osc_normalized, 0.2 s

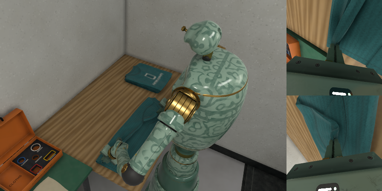R 271 -194 55, 53 1 -85, -85 -2 -53, 3. L 382 306 39, 53 1 -84, -84 -2 -54, 4. Base. Camera -118 885 1203, 33 -68 -66, -87 -48 6

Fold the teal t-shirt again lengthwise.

[-0.006, 0.000, -0.005, 0.002, -0.013, 0.000, 0.95, -0.006, -0.001, -0.002, 0.001, -0.013, 0.000, 1.00, 0.000, 0.000, 0.000]
